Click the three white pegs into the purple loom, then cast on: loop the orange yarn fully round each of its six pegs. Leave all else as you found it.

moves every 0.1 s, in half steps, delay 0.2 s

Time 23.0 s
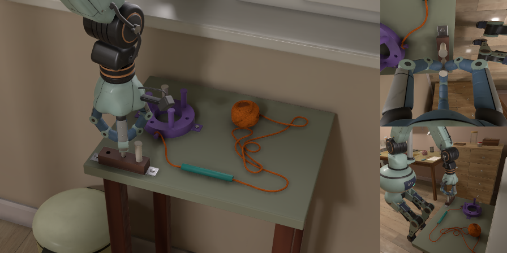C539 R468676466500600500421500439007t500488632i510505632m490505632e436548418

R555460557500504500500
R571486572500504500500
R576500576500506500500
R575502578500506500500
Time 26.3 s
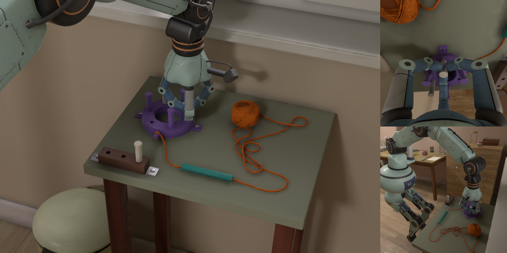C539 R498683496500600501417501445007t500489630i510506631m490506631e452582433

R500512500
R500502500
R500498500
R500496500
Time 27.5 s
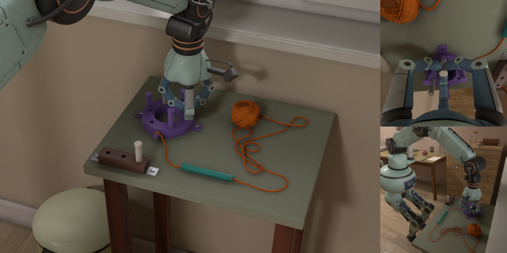C539 R498682496500600500417500445008t500488632i510505632m490506632e452581433

R500498500t500492501m492504500
R500488500t500495500m495503500
R498476499t500499500
R498454495
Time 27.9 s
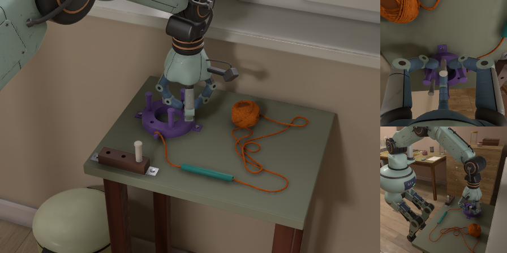C539 R498682496500600500417500445025t500479632i517510632m482510632e452581433

R492438486
R474450460
R455476434
R444490421
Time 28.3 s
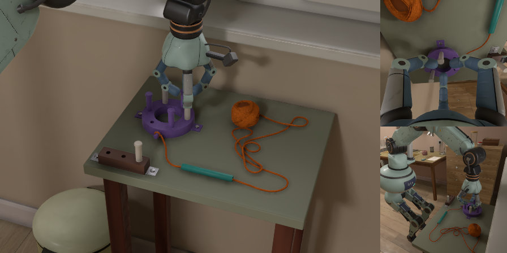C539 R496672494500600500417500445027t500479632i519510633m481510632e450574431

R442494416
R444498417
R446502417
R453514431
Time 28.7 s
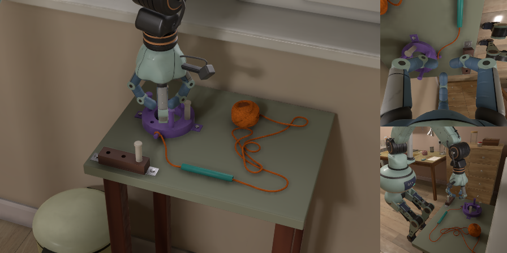C539 R485669477500600501417501445027t500479632i519510633m481510632e443556422

R466530453
R483542477i499500500
R495544492
R500536500
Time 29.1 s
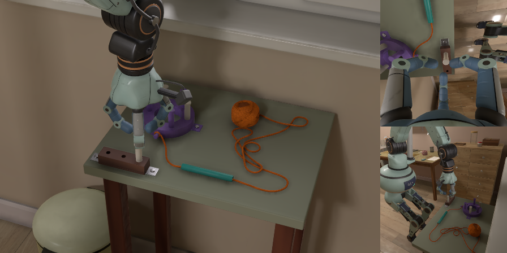C539 R476674464500600501417500444027t500479632i519510633m481510632e438548416

R502526501
R500516500
R500506500
hold
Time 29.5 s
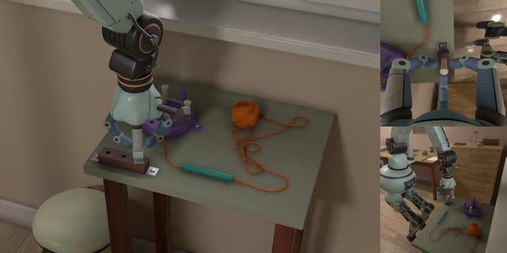C539 R475681463500600500417500444026t500479632i518510632m481510632e440551419

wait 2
R500502500t500505500i496498500m504498500
R498502499
R498502499i496497500
Rt500504500i496497500m504498500
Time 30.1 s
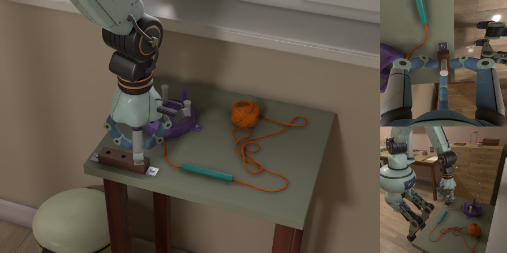C539 R475682463500600500417500444022t500482632i516510633m483510632e441552419

Ri496497500m504498500
Rt500504500i496498500
Rt500504500i495498500m504498500
Rt500504500i498499500m504498500
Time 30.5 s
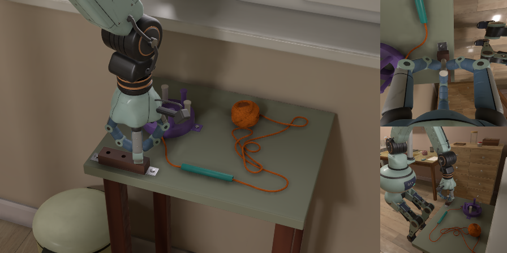C539 R475682463500600500417500444012t500487632i512506633m487507632e441552420

R500490500t500500499i498499498m501499499
R500476500t500502497i495497495m504497496
R500458500t500505496i492495493m507496494
R500442504t500504497i494496496m505497496
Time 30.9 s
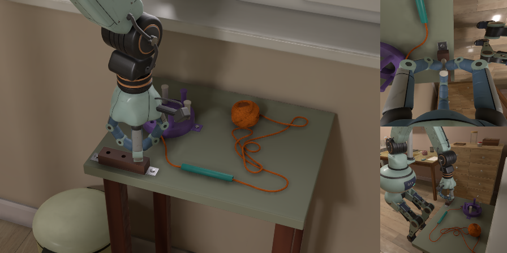C539 R475680463500600500417500444009t500488633i510506633m489507633e440551419

R503434525i495497497
R507438550500498500500t500503498
R513460578500494500500
R517486596500492500500
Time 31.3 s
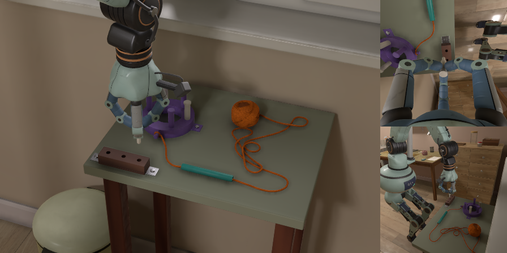C539 R476668467500600500417500444007t500489632i510505632m489506631e437546415

R517504603500492500500
R516514594500494500500
R508534563t500504497i493496495m506497496
R504550529t500505497i492496495m507496496
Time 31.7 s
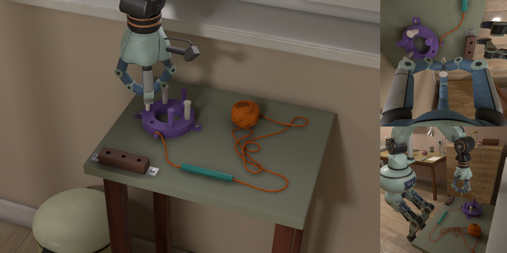C539 R479665487500600500420500440008t500488632i510505632m489506631e439555423

R501548509m507496495
R500534500t500503498i495497497m504497497
R500520500
hold
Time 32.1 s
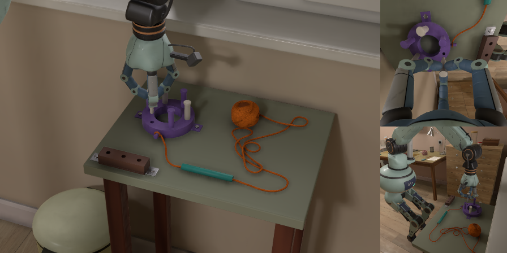C539 R480675493500600500420500439007t500489632i510505632m490506631e442566430

hold
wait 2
R501506498
R501512498
R500514500
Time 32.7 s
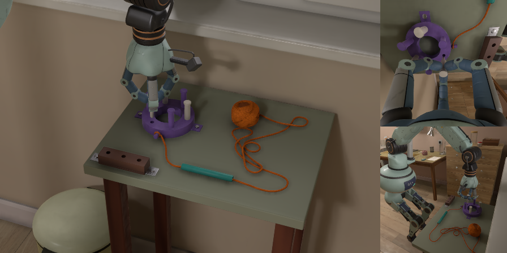C539 R480675493500600500420500439007t500488632i510505632m489506631e442566430

R498514499
R498514499
R500510500
R500506500
